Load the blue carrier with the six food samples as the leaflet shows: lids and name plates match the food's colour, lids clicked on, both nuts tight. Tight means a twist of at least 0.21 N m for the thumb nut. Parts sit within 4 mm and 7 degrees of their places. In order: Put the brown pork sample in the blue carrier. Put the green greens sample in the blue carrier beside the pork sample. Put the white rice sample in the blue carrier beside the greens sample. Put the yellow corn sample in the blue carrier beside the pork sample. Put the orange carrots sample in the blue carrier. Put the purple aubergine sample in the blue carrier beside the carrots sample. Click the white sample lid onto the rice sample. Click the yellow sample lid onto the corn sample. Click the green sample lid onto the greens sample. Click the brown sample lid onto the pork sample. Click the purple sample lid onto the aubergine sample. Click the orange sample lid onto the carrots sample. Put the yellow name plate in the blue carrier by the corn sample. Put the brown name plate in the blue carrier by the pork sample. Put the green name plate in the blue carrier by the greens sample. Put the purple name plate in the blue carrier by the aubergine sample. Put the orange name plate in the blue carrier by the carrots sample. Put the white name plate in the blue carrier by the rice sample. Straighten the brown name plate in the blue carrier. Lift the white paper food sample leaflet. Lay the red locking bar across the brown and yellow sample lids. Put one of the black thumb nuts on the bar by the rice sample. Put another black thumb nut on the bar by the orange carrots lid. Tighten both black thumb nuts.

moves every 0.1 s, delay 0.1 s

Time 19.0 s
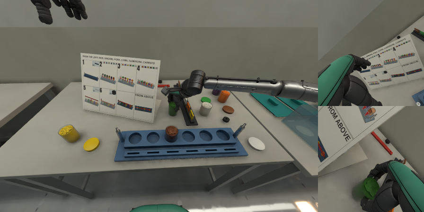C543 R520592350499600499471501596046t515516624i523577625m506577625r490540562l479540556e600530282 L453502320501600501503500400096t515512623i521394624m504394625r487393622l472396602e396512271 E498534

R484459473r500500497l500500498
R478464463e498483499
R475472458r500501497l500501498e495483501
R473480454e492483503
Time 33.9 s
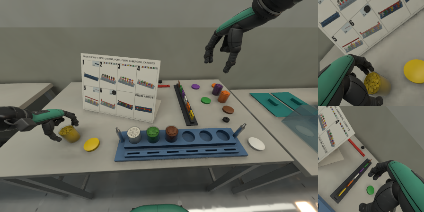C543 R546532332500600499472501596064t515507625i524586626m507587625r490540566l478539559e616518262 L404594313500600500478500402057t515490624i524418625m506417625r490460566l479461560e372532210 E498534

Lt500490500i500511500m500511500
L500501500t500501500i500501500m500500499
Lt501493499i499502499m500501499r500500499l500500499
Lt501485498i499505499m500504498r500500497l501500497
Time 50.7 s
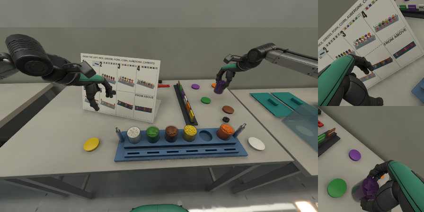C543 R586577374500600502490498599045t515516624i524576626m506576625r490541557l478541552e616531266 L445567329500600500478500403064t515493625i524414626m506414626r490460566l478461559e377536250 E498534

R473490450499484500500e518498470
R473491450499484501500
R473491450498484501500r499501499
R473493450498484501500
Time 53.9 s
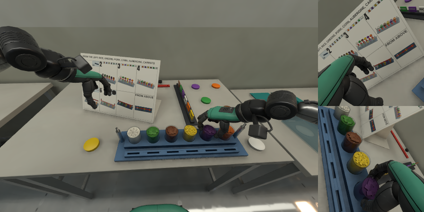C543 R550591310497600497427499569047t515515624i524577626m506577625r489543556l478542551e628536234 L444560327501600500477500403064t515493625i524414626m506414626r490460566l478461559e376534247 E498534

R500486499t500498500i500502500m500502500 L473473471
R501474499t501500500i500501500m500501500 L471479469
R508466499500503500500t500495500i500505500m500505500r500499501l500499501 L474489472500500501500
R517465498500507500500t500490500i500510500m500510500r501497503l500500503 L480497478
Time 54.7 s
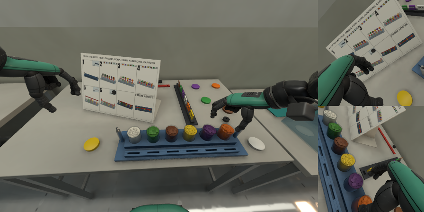C543 R562574309496600499436498577071t515504624i524590626m506590625r490540561l478540556e628537223 L429550311500600501478501403064t515493625i524414626m506414626r490460566l478461559e371532227 E498534

R551497494500511499500r500500502l500500502
R551502494500511499500r500500502 L499500500
R550508495500511499500r500500502
R548516495500511499500r500500502e493506476
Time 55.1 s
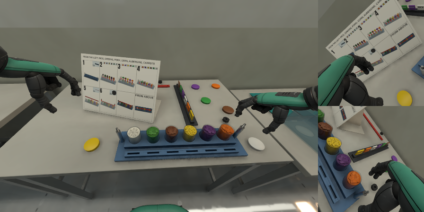C542 R583572307496600500449498586073t515503624i523591626m506590625r490540564l478540559e626540209 L429551311500600501478501403064t515493625i524414626m506414626r490460566l478461559e371532227 E498534

R543525496501511499500l501499501e493508478
R535533497501511499500
R522535498500510499500
R511534498500508499500
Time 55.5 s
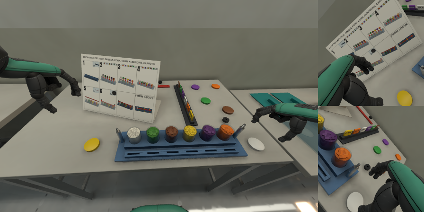C542 R601582305497600502463498593073t515503624i523591626m506590625r490540566l479539560e623543200 L429551311500600501478501403064t515493625i524414626m506414626r490460566l478461559e371532227 E498534

R504521499
R501508499500502500500
R500500500
hold
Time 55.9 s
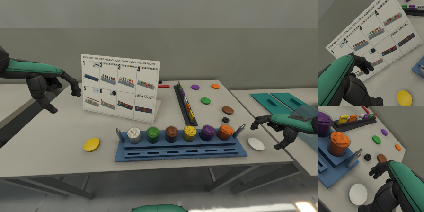C542 R604592304498600501471498596073t515503624i523591626m506590625r490540566l479539560e623542198 L429551311500600501478501403064t515493625i524414626m506414626r490460566l478461559e371532227 E498534

hold
hold
hold
R499499501
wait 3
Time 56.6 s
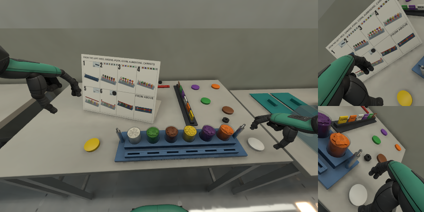C542 R604592305498600501471498596073t515503624i523591626m506590625r490540566l479539560e623542198 L429551311500600501478501403064t515493625i524414626m506414626r490460566l478461559e371532227 E498534

R502518499501500500500
R502534499e500501500
R502535499e500503501
R500524500
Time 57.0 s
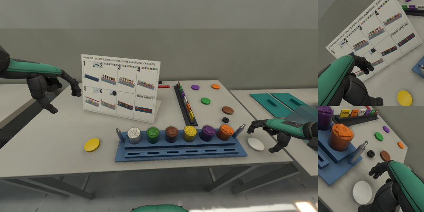C542 R604602305498600502471497596073t515503624i523591626m506591625r490540566l479539560e623542198 L429551311500600501478501403064t515493625i524414626m506414626r490460566l478461559e371532227 E498534

R500517500 L500500500
R500509501t500503500i500499500m500497500
R500506499t500508500i500493500m500492500
Rt500512500i500489500m500488500
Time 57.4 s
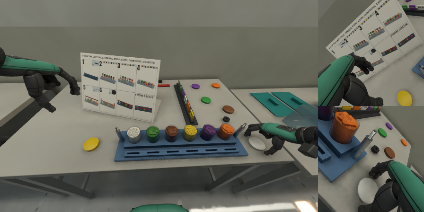C543 R605606304498600502471497596071t515504624i523590626m506589625r490540566l479539560e623541199 L429550311500600501478501403064t515493625i524414626m506414626r490460566l478461559e371532227 E498534

R500502500t500512500i500489500m500488500
Rt500512500i500489500m500490500
Rt500504500i500499500m500499500
R500500501t501515499i500498499m500496498r500501498l500501498
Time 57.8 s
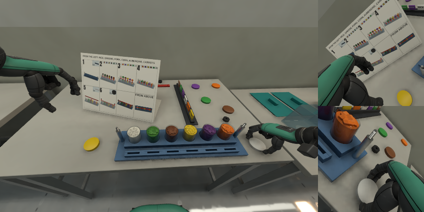C543 R605606304498600502471498596054t515508625i524578626m506578626r490540566l479539560e623541199 L429550311500600501478501403064t515493625i524414626m506414626r490460566l478461559e371532227 E498534

R498488503t501525497i499493499m500492497r500500497l501500497
R494475507t501527496i499490498m500488497r500500497l501500497
R484469519t501527495i499486498m500484496r500500497l501500497
R475471531r500500497
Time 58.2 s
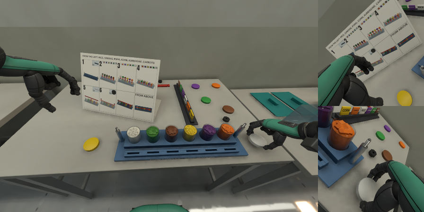C543 R603599306498600502471498596051t515512624i524579625m506579625r490540563l479539557e623541200 L429550311500600501478501403064t515493625i524414626m506414626r490460566l478461559e371532227 E498534

R469476539r500500497l500500498
R468481540r500500497l500500498
R466484540
R464486539r500501498l500501498
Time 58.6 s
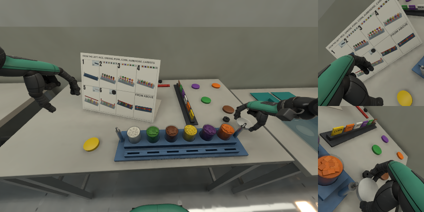C543 R589589324498600501471498596051t515512624i524578625m506579625r490540559l479539554e628537222 L429550311500600501478501403064t515493625i524414626m506414626r490460566l478461559e371532226 E498534

R462487538
R461488536
R459488534r500501498l500501499e490488551
R457488533
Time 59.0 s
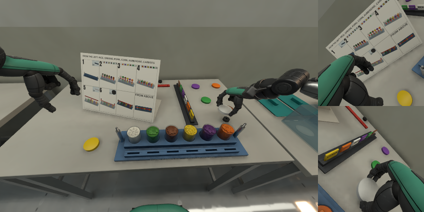C543 R572585340498600501471499596051t515512624i524578625m506579625r490541557l478541552e626534244 L429550311500600501478501403064t515493625i524414626m506414626r490460566l478461559e371532227 E498534

R455488529
R453491524r499502499l500501499
R451491519
R448491514e476489537
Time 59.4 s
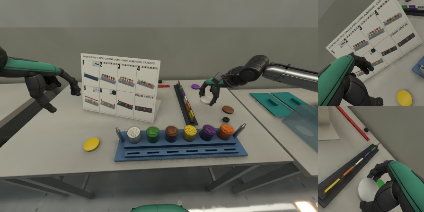C543 R556581350499600501471499596051t515512624i524578625m506579625r490542556l478542551e620531259 L429551311500600501478501403064t515493625i524414626m506414626r490460566l478461559e371532227 E498534

R447491507e475487533
R446491501
R447494493
R448495486
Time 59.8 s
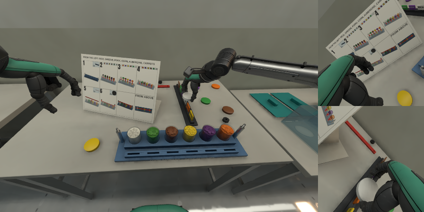C542 R531578352499600501471499596051t515512624i524578625m506579625r490543556l478542551e607526276 L429551311500600501478501403064t515493625i524414626m506414626r490460566l478461559e371532227 E498534

R449495480
R451496475e475491519
R454497471500499500500e477490516
R456497468e476491515
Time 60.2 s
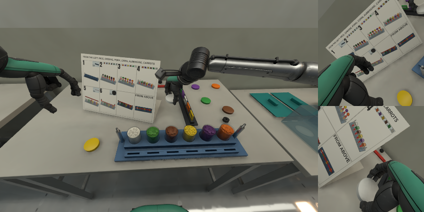C543 R511576342499600501471499596051t515512624i524578625m506579625r490543556l478542551e597522284 L429550311500600501478501403064t515493625i524414626m506414626r490460566l478461559e371532227 E498534

R457498465e476492514
R459499463
R461501461
R462502460
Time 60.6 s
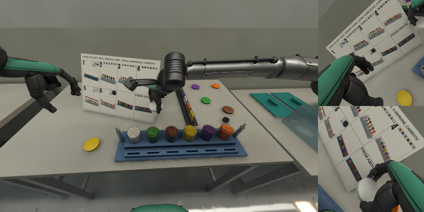C542 R495576329500600501470499595051t515512624i524578625m506579625r490543556l478542551e589520288 L429551311500600501478501403064t515493625i524414626m506414626r490460566l478461559e371532227 E498534

R463503460e465493512
R465505460
R471509464
R477511471
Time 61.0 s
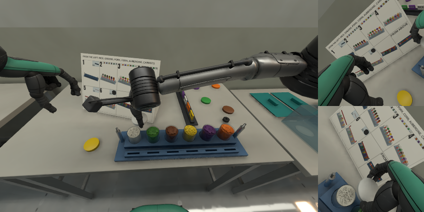C543 R479578311500600501470499595051t515512624i524578625m506579625r490543556l478542551e572518294 L429551311500600501478501403064t515493625i524414626m506414626r490460566l478461559e371532227 E498534

R487508484
hold
hold
hold
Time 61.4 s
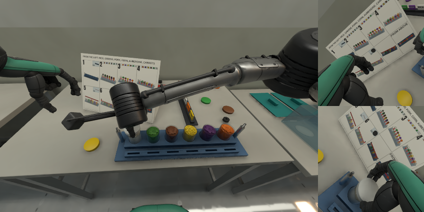C543 R476580307500600501470499595051t515512624i524578625m506579625r490543556l478542551e567519296 L429550311500600501478501403064t515493625i524414626m506414626r490460566l478461559e371532227 E498534

hold
R500506501500500501500
R500512501500500502500
R501514501
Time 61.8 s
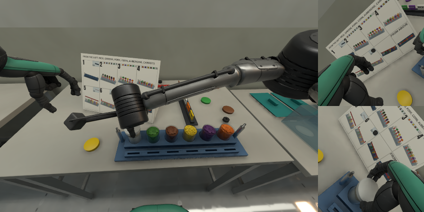C543 R476583307499600501470499595051t515512624i524578625m506579625r490543556l478542551e568521296 L429550311500600501478501403064t515493625i524414626m506414626r490460566l478461559e371532227 E498534

R500511500
R500512500
R500513500e498503501
R500508500
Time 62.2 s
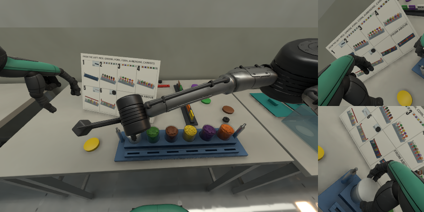C543 R476588307498600501470498595051t515512624i524577625m506578625r490543556l478542551e568523296 L429550311500600501478501403064t515493625i524414626m506414626r490460566l478461559e371532227 E498534

hold
R500505500
hold
Rt502521497i499491499m500489498 L500502500500502500500t500503500i500497500m500496500
R500502500t501507500i500497500m500496500 L499516498500509499500t500504500i500495500m500495500
R500500500t500499500i500501500m500501500 L498532496500517499500i500496500
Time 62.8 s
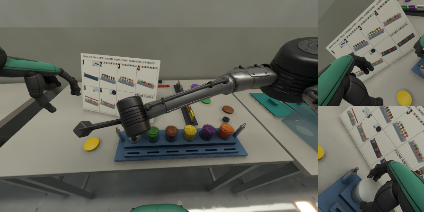C543 R476588308498600502470498595051t515511624i524577625m506578625r490543556l478542551e567522296 L429550311500600501477501403066t515494625i524413626m506413626r490460566l478461559e371532227 E498534

Rt500499500i500501500m500501500 L497545492500524499500
R500498500t500499500i500502500m500502500 L497551488500530499500
R500487500t500499500i500502500m500502500 L498555488501532499500
R501472500t500496500i500507500m500506500r500499501l500499501 L499555491501531499500
